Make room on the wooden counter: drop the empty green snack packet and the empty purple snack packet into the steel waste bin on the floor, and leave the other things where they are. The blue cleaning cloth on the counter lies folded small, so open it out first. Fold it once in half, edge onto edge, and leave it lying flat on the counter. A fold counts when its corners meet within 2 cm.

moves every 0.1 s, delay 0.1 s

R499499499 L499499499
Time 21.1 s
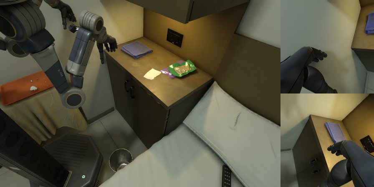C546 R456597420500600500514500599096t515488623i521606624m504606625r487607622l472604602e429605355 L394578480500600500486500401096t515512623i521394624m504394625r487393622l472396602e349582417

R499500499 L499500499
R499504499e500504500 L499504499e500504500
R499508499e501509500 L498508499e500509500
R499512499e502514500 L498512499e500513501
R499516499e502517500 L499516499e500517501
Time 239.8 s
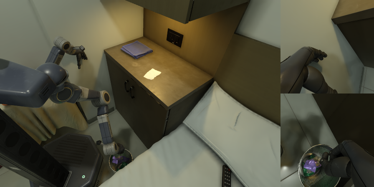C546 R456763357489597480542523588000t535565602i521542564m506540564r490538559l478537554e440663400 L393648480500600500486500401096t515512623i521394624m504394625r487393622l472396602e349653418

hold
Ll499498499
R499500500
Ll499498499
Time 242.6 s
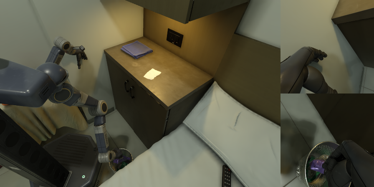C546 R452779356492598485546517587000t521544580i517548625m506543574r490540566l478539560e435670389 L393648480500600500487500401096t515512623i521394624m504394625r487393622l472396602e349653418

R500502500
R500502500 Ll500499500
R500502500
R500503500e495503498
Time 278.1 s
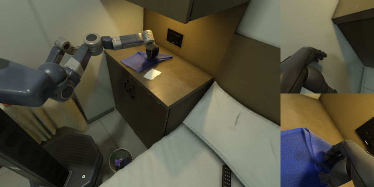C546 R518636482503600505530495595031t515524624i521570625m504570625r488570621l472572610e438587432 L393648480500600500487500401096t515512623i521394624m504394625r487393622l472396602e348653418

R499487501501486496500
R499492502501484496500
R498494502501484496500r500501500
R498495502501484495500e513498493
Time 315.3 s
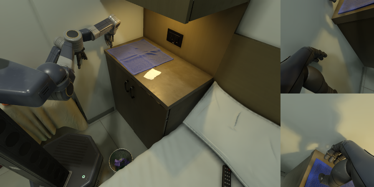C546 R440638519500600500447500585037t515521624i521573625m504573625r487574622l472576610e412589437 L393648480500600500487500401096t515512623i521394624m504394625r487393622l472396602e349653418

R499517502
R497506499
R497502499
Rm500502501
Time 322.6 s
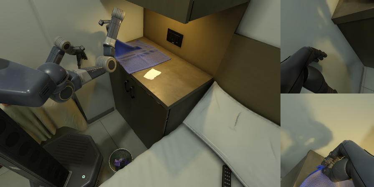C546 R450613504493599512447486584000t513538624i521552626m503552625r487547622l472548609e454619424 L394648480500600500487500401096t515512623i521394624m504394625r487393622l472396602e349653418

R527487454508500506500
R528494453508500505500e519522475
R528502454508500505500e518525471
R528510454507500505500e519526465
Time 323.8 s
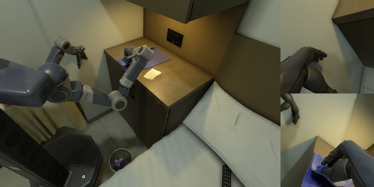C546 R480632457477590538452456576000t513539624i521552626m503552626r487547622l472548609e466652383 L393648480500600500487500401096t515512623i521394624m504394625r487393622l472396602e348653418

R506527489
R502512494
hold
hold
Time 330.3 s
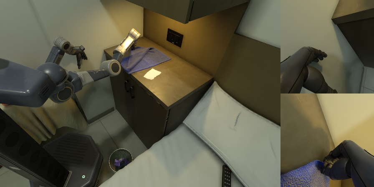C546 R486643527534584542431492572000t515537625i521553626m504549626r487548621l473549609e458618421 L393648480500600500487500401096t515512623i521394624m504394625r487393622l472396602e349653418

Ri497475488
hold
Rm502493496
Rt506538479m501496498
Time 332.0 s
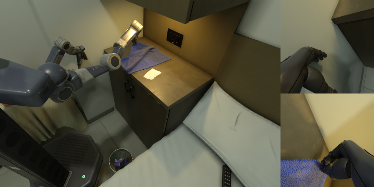C546 R490631525534584541431493572000t515540625i523553627m504542623r487548621l473549609e459608422 L393648480500600500487500401096t515512623i521394624m504394625r487393622l472396602e349653418

R516474488506513506500
R520471486508515507500
R520474486508515507500
R521478486507515507500
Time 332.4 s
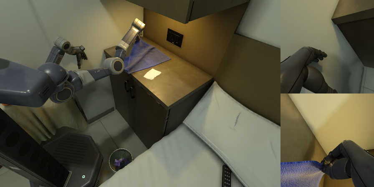C546 R498620520535584543449479583000t514540625i523553627m504542623r487548621l473549609e465613416 L394648480500600500487500401096t515512623i521394624m504394625r487393622l472396602e349653418

R523481486507515506500e511506485
R524484485508515506500
R525487484508515507500
R526490484507515507500
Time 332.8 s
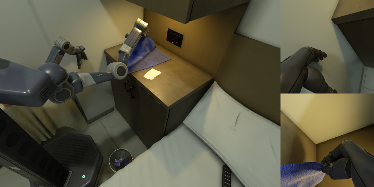C546 R509613514536582544472465589000t514541625i523553626m504542623r487548621l473549609e469617410 L393648480500600500487500401096t515512623i521394624m504394625r487393622l472396602e349653418

R526493484507515506500
R526498484508515506500
R527503483508515507500
R528506483507515507500
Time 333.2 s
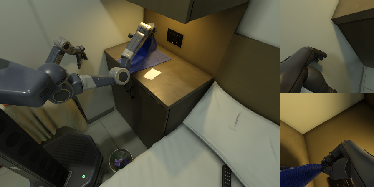C546 R522612508537581545497453588000t514541625i523553626m504542623r487548621l473549609e472622405 L393648480500600500487500401096t515512623i521394624m504394625r487393622l472396602e349653418

R528510483507515506500
R528514483507515506500
R528517483507515507500
R528522483507513506500
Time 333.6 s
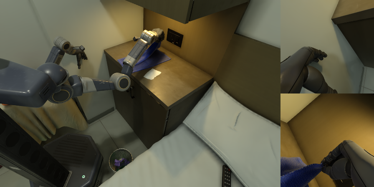C546 R535618501538581545522445581000t514541625i523553626m504543624r487548621l473549609e472628401 L393648480500600500487500401096t515512623i521394624m504394625r487393622l472396602e349653418

R528527483506511504500
R524530485503508503500
R519532488501504501500e500509492
R516532490501501500500
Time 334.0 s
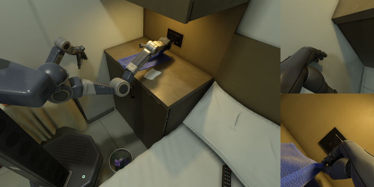C546 R546632495540580545534442574000t514541625i523553626m504543624r487548621l473549609e472634397 L393648480500600500487500401096t515512623i521394624m504394625r487393622l472396602e349653418

R515531490
R508518494
R501506498
hold
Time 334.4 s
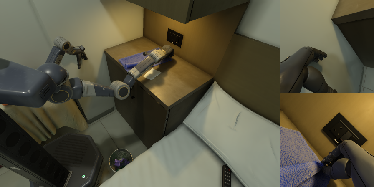C546 R551641492540580545534442574000t514541625i523553626m504543624r487548621l473549609e471636396 L394648480500600500487500401096t515512623i521394624m504394625r487393622l472396602e349653418

R498498499500501500500
hold
hold
R504492497501499499500
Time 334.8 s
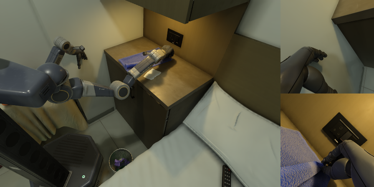C546 R551641492540580545535442573000t514541625i523553626m504543624r487548621l473549609e471636396 L393648480500600500487500401096t515512623i521394624m504394625r487393622l472396602e349653418

R509486494502499499500
R513488493502500499500
R513495494502500499500
R510505495501500499500
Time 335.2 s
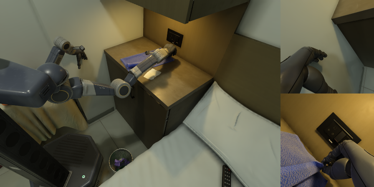C546 R556637490541578547533439572000t514541625i523553626m504543624r487548621l473549609e473632396 L393648480500600500487500401096t515512623i521394624m504394625r487393622l472396602e349653418

R507510497
R503507498
hold
R498499499
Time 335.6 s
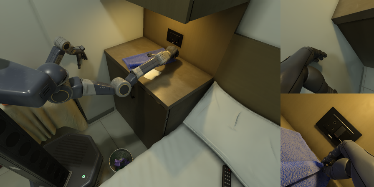C546 R558640490541578547533439572000t514541625i523553626m504543624r487548621l473549609e473632396 L393648480500600500487500401096t515512623i521394624m504394625r487393622l472396602e349653418

hold
Rt503519493i497485494
Rt502511496i497492497m500505501r500504501l499505501
Rt501497499i498504499m499510501r500511501l498513501
Rt501488500i498512500m500521502r500515501l499516501
Rt502486500i499514499m499516502r500515500l500516500
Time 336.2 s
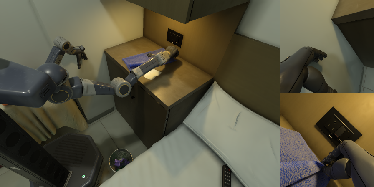C546 R558640490541578547533439572000t514540624i522555627m504548624r487554622l471557610e473632397 L393648480500600500487500401096t515512623i521394624m504394625r487393622l472396602e349653418

Rt501487500i498513498m501513501l501508499
Rt500495500i499505499m501507500l501504499
hold
R499499498m500503500r501501499l500502500
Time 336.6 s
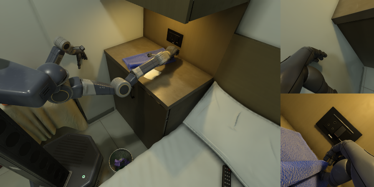C546 R558640490541578547533439572025t515527624i521568625m504565625r487566622l472568609e473632397 L393648480500600500487500401096t515512623i521394624m504394625r487393622l472396602e349653418

R503499492l500501500
R507497486t500499500i500501500r500502500l500501500
R503488483t500498500m500501500
R495477485l500501500
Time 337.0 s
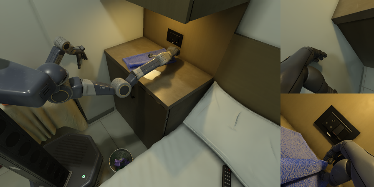C546 R561640486541578547533439572025t515527624i521567625m504567625r488568622l472570609e474632394 L393648480500600500487500401096t515512623i521394624m504394625r487393622l472396602e349653418

R487472488r500501500
R485472490
R490482494
hold
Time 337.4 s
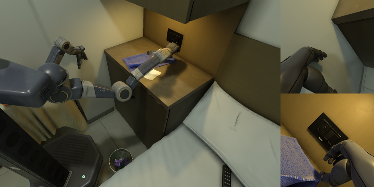C546 R556629481541578547533439572027t515526624i521568625m504568625r487569622l472570609e475635390 L393648480500600500487500401096t515512623i521394624m504394625r487393622l472396602e349653418

hold
hold
hold
hold
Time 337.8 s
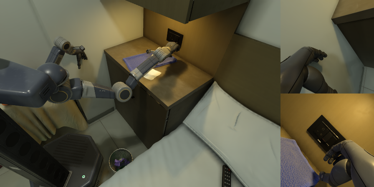C546 R556629481541578547533439572027t515526624i521568625m504568625r487569622l472570609e475635390 L394648480500600500487500401096t515512623i521394624m504394625r487393622l472396602e349653418

R499498499
R499498499
hold
hold
R483497492496493501500l500501500
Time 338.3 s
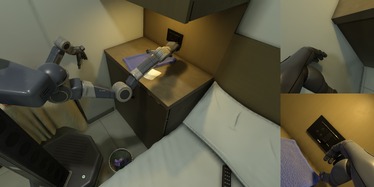C546 R556628481541578547533439572027t515526624i521568625m504568625r487569622l472570609e475634390 L393648480500600500487500401096t515512623i521394624m504394625r487393622l472396602e349653418

R467495485491487502500t500499500i500501500m500501500
R462494482489485502500e504502484
R461495483489484503500e505498486
R461496483489484504500
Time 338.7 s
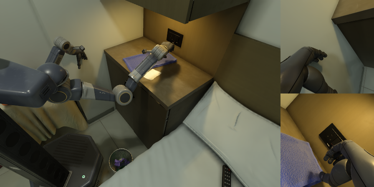C546 R541627474529586543518451586029t515525624i521569625m504569625r487569622l472571609e476636384 L393648480500600500487500401096t515512623i521394624m504394625r487393622l472396602e349653418

R462497483489484503500r500501500l500501500
R462497483489484503500
R462498482489484504500t500499500m500501500
R462499482489485504500
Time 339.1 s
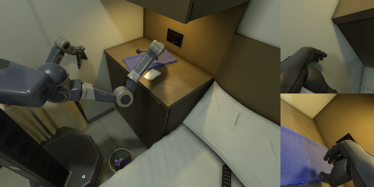C546 R524627467516593533499466594029t515525624i521569625m504569625r487570622l472572609e478635381 L393648480500600500487500401096t515512623i521394624m504394625r487393622l472396602e349653418

R463500482489485503500i500501500
R464502483489484503500
R464503483489484503500r500501500e503495497
R464503482489484503500e502496497
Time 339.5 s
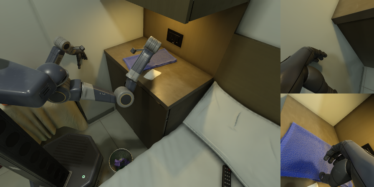C546 R509628459507598520478482596031t515524624i521570625m504570625r487570622l472572609e479633380 L393648480500600500487500401096t515512623i521394624m504394625r487393622l472396602e349653418

R464504481489484504500t500499500l500501500e501497499
R464504482489484504500e501497500
R466504484490486503500e504494494
R478501490494491502500e504494494
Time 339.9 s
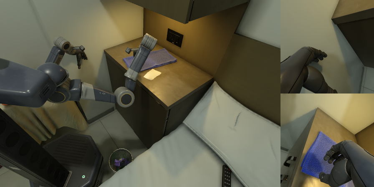C546 R493630451499600505457495590031t515523624i521570625m504570625r487571622l472573609e480632378 L393648480500600500487500401096t515512623i521394624m504394625r487393622l472396602e349653418

hold
hold
R499500499
hold
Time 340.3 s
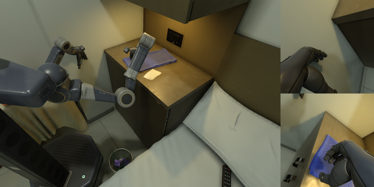C546 R492630450498600503454496589032t515523624i521570625m504570625r487571622l472573609e480631377 L394648480500600500487500401096t515512623i521394624m504394625r487393622l472396602e349653418

R501499500500501499500i500501500r500499500l500499500
R512498506504506498500t501506499i500499500m500498500
R523497511508511497500t500503500i500498500r500497500l500497500
R529496512510514497500t501507499i500497500
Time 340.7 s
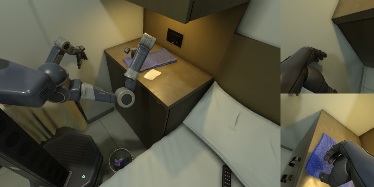C546 R497630453501600509462492592027t515527624i521569625m504569625r487570622l472572609e480632377 L393648480500600500487500401096t515512623i521394624m504394625r487393622l472396602e349653418

R529496512510514496500t501515496i500492498m500495498r500497500l500497500
R529496513510514496500t500501500i500499500m500499500
R528496513510514496500t500508498i500496499m500497499r500498500l500498500
R528497513510514496500t499493502i500501501m500499501
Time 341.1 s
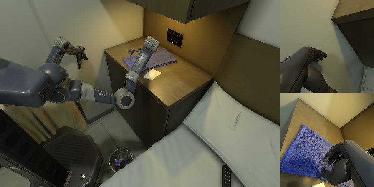C546 R511628459509597523482479596017t516533623i521565624m504566625r487567622l472569609e479634377 L393648480500600500487500401096t515512623i521394624m504394625r487393622l472396602e349653418

R529497513510514496500t500502500i500499500m500499500r500498500l501498500
R529497513510514496500t501512497i500494499m500497499
R529498514510514496500t500498501i500501501m500500501r500498500l500498500e497505501
R529500514510514496500t500504499i500497500m500497500
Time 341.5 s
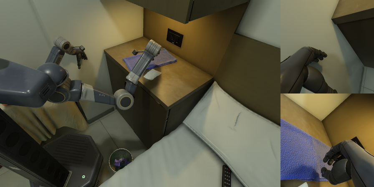C546 R525628466520592534501466594007t516540622i521561624m504563624r487565622l473567609e478636378 L393648480500600500487500401096t515512623i521394624m504394625r487393622l472396602e349653418

R530501513510514495500t499491503i500501501m500499501r500498500l500498500
R531501514510514495500t500501500m500499499
R531501514510514496500t500495502i500500501m500499501
R531502514510514496500t500497501
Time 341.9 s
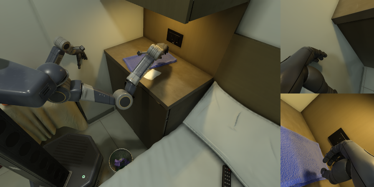C546 R539628473533585541518452586012t515535624i521562625m504562625r487563622l473565609e476638381 L393648480500600500487500401096t515512623i521394624m504394625r487393622l472396602e349653418

R531503514510514496500t500497501m500501500r500499500l500499500
R531503515510514496500m500499499
R531503515510514496500t500501500i500499500m500499500l500499500
R532502515510514495500
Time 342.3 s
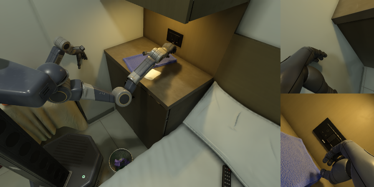C546 R554630480546577545532439572014t515532624i521562626m504562625r487562622l472564609e474638387 L393648480500600500487500401096t515512623i521394624m504394625r487393622l472396602e349653418

R530501514509514496500
R517500508505509497500
R504499502
hold
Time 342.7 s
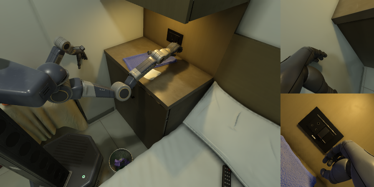C546 R563630484555571544538432563013t515533624i521561626m504561626r487562622l473564609e473636392 L393648480500600500487500401096t515512623i521394624m504394625r487393622l472396602e349653418

hold
hold
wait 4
R503506500
R508513501
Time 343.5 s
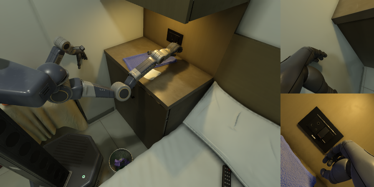C546 R564632484555571544538432563013t515533624i521561626m504561626r487562622l473564609e473635393 L393648480500600500487500401096t515512623i521394624m504394625r487393622l472396602e349653418

R509515501501500500500
R507512500
R504509500
R502508500
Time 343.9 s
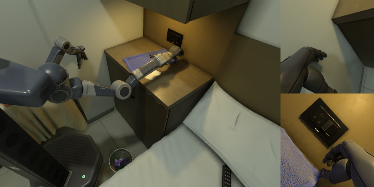C546 R567638485555571544538431562013t515533624i521561626m504561626r487562622l473564609e474633394 L394648480500600500487500401096t515512623i521394624m504394625r487393622l472396602e349653418

R502508499
R502507499
R500504499
Rt500499500
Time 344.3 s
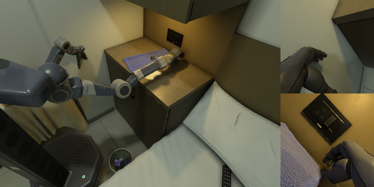C546 R569641485555570545538431562012t515534624i521561626m504561626r487562622l473564609e474633395 L393648480500600500487500401096t515512623i521394624m504394625r487393622l472396602e349653418

hold
Rt500497501
hold
Rt499496501
R498498499
R498491499t499496501
R496483498t500495501
